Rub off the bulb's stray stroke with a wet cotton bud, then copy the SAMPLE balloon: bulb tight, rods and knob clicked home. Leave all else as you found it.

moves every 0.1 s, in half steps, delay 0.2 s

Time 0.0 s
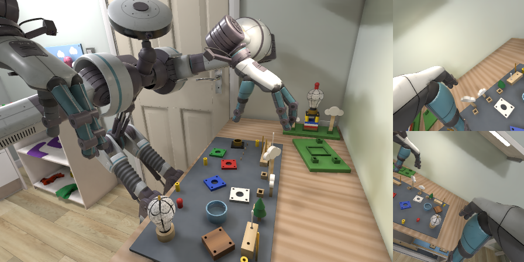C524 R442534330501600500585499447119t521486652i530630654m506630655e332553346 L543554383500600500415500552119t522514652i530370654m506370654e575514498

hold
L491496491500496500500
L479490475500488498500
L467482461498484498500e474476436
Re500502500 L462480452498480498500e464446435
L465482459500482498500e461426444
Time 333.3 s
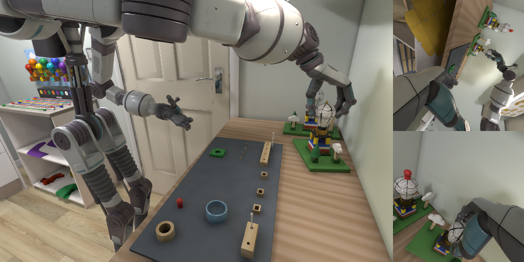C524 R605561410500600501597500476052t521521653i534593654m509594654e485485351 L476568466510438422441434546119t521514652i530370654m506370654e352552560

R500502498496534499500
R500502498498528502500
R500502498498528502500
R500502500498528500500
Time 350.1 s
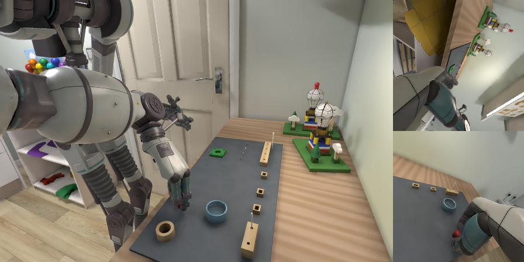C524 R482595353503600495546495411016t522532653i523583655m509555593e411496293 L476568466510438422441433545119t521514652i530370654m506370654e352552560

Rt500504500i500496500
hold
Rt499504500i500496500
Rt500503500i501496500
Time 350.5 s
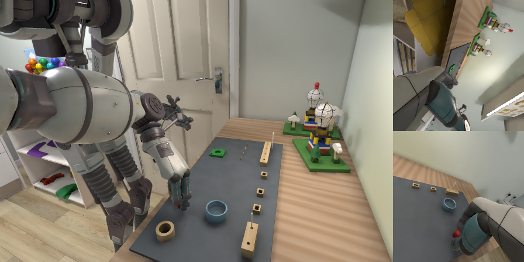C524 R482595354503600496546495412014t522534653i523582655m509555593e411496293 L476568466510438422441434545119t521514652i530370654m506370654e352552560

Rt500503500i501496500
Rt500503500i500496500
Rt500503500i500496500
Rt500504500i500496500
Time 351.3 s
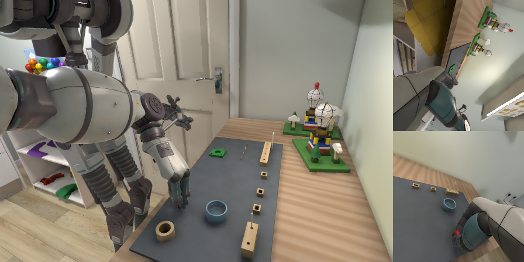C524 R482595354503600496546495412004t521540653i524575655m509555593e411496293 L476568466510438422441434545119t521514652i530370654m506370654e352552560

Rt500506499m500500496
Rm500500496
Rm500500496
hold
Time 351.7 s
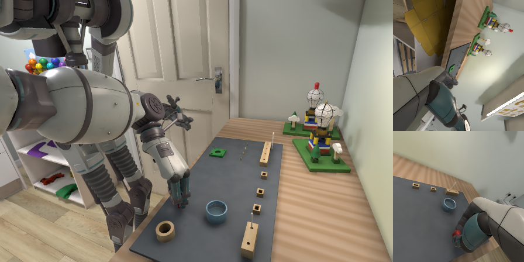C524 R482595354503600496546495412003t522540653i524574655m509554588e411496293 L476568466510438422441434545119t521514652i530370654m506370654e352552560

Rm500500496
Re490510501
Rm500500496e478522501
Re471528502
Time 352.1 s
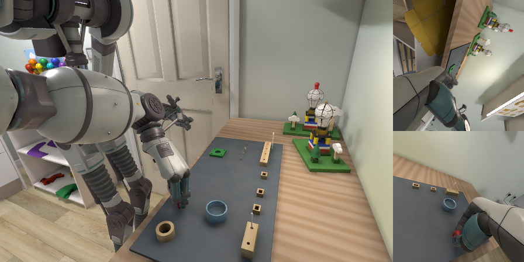C524 R482595354503600496546495412003t521540653i524574655m509554583e411496293 L476568466510438422441434545119t521514652i530370654m506370654e352552560

R500500500m500501498e471530502
Re471530504
Re471530504
Re471528504
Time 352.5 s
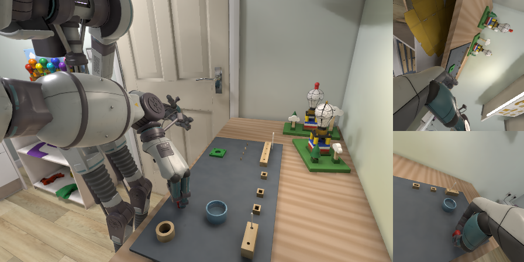C524 R482595354503600496546495412003t521540653i524574655m509555580e406501293 L476568466510438422441434545119t521514652i530370654m506370654e352552560

Re471530506
Re471530506
Re473528508
R500502502e473530508
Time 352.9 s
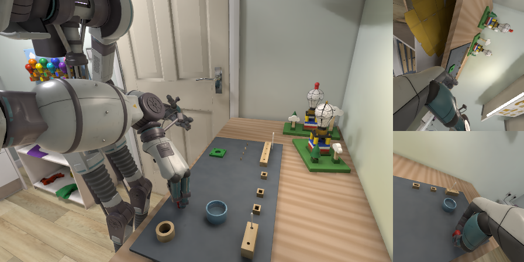C524 R482595354502600496546495411004t521540653i524574655m509555579e400507295 L476569466510438422441433545119t521514652i530370654m506370654e352552560

R500500500500500500500e477526509
Re485516504
hold
hold
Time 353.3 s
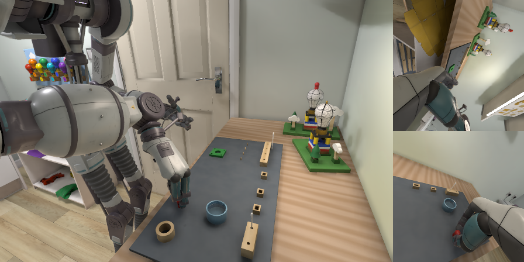C524 R482595354502600496546495412004t521540653i524574655m509555579e395513296 L476568466510438422441433545119t521514652i530370654m506370654e352552560

R504476503
R511454506500498500500
R536444517500496500500
R561452528500496500500
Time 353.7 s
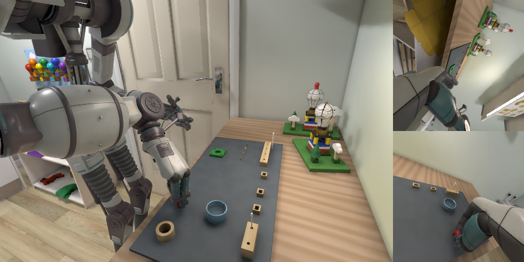C524 R482594354502600496546495412004t521540653i524574655m509555579e395514296 L476569466510438422441433545119t521514652i530370654m506370654e352552560

R582456537500494500500
R591460541500492500500e583514527
R595460543500492500500e588510532
R595460545500492500500e588510536
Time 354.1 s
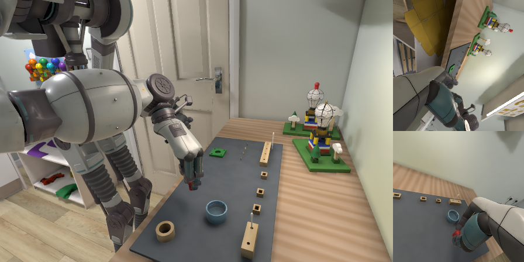C524 R493583359503600496549495413004t521540653i524574655m509555579e403515299 L476568466510438422441434545119t521514652i530370654m506370654e352552560

R595458545500492500500e584508538
R593460545500492500500e583506540
R595460543500492498500e581500541
R595460543500492498500e579496543
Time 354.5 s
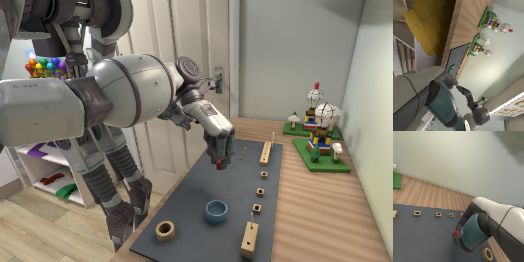C524 R513575368502600496554496416004t521540653i524574655m509555579e422517306 L476568466510438422441434546119t521514652i530370654m506370654e352553560

R595460543500492498500e579492545
R595460545500492498500e578490547
R595460545500492498500e576488549
R595458543500492498500t502506499m500501499e574484550
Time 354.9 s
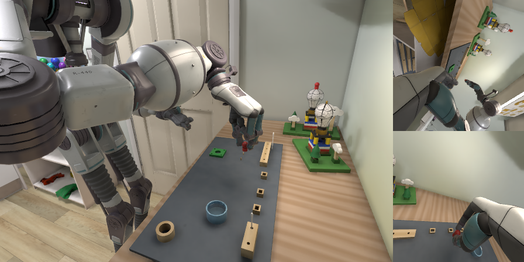C524 R533566377503600496559496419004t521540653i524574655m509555579e439516315 L476568466510438422441434546119t521514652i530370654m506370654e352553560

R593460543500492498500e572480552
R593462543500492498500e569478554
R595460543500492498500e567476558
R595460543500492498500e565472559
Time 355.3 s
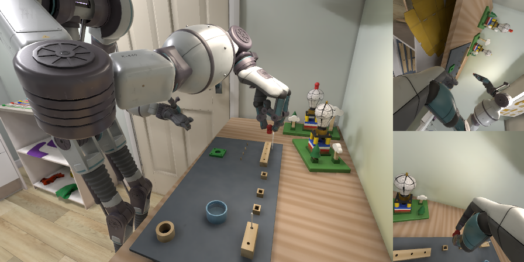C524 R553558386503600497563496422004t522540653i524574655m509556578e455513326 L476568466510438422441434546119t521514652i530370654m506370654e352553560

R593460543500494498500e564470561
R593462545500494498500e562468563
R593462545500492498500
R595458543498492498500
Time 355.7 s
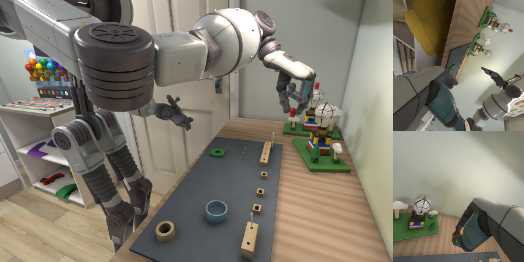C524 R573549395503600497567496426004t522540653i524574655m509556578e469507338 L476568466510438422441434546119t521514652i530370654m506370654e352553560

R595460543498492498500
R593464543501492496500
R578480535501494496500e538468562
R557500524500496498500
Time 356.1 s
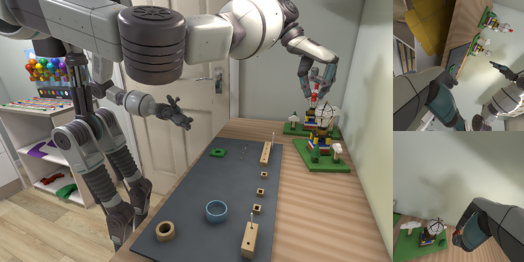C524 R592541404502600497571496430004t522540653i524574655m509556578e482500353 L476568466510438422441434546119t521514652i530370654m506370654e352553560

R531518512
R512528504
R500524498
hold
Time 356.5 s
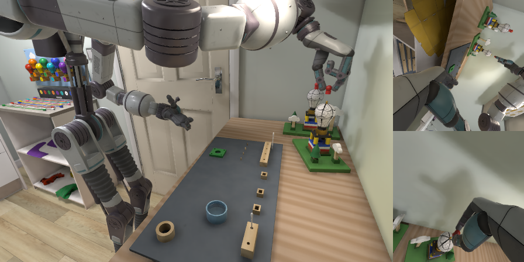C524 R605540410502600497573496432004t522540653i524574655m509556578e488495365 L476569466510438422441434546119t521514652i530370654m506370654e352552560

hold
hold
hold
hold
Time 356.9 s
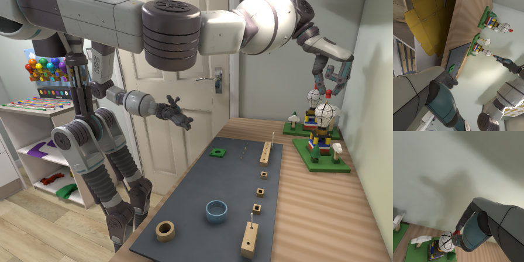C524 R605542410503600497573496432004t522540653i524574655m509556578e487497365 L476568466510438422441434545119t521514652i530370654m506370654e352552560

hold
R500504500t500506498
R500508500500498502500
R498512500
R498510500500500502500
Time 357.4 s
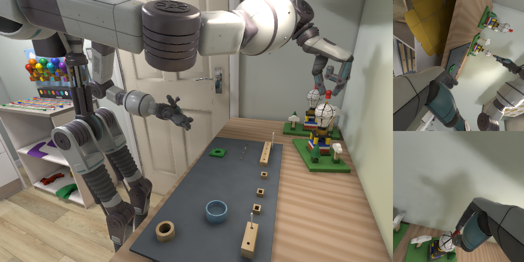C524 R605543410503600497573496432004t522540653i524574655m509556578e487497365 L476568466510438422441434545119t521514652i530370654m506370654e352552560

R500510500
R500510500
R500512498
R500510498
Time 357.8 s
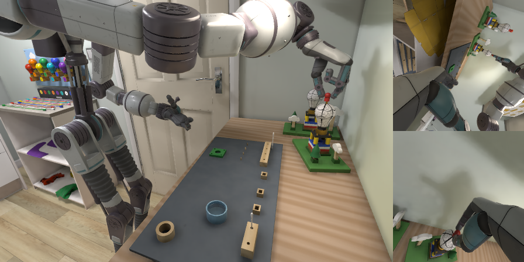C524 R605545410502600497573496432004t522540653i524574655m509556578e487498366 L476568466510438422441434545119t521514652i530370654m506370654e352552560

R500506500
hold
hold
hold
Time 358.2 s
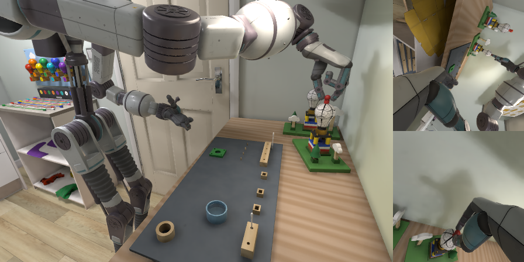C524 R605547410502600497573496432004t522540653i524574655m509556578e487499366 L476568466510438422441434545119t521514652i530370654m506370654e352552560

Rt501511497i502488496m500499502
Rt502520494i504480493
Rt502524492i504476491
Rm500500499
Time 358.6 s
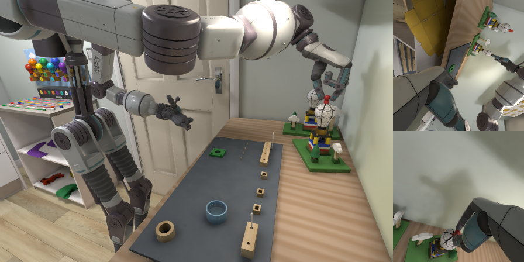C524 R605547410502600497573496432003t522541653i524574654m509556579e487499366 L476568466510438422441434545119t521514652i530370654m506370654e352552560

hold
Rt504524492
hold
R500508500
R500514500
R500514500
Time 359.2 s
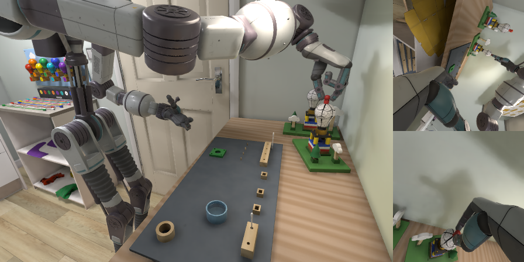C524 R605547410502600497573496432002t521542653i524573654m509555579e487499366 L476568466510438422441434545119t521514652i530370654m506370654e352552560

hold
hold
hold
R500506498t502512496i502488496
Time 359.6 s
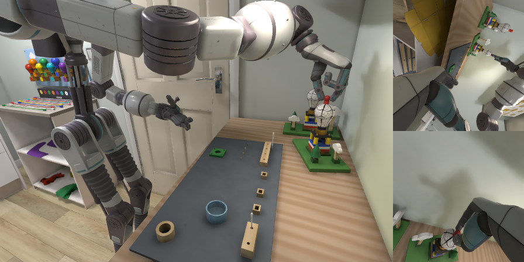C524 R605548410503600497573496432002t521542653i524573654m509555579e487499366 L476569466510438422441434545119t521514652i530370654m506370654e352552560

R500500498t501500500i500499500
R500500500t500499500i500501500
R500500500
Rt500500499i500501500
Rt500499500
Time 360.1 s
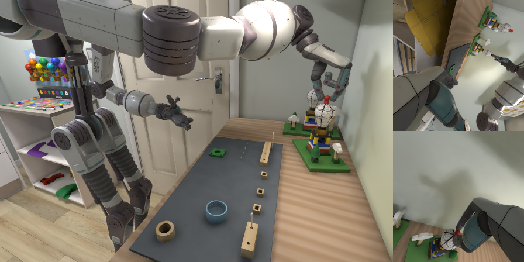C524 R605547410502600497573496432005t520540653i524575655m509555579e487499366 L476569466510438422441433545119t521514652i530370654m506370654e352552560

Rt500495500i499505500m500500501
R500498500t501491500i499510499m500500502
R500482500t501489500i498512499m500499509
R498468498t501489500i499512500m500500507
R489468488t500492501i499509501m499500508e497482477
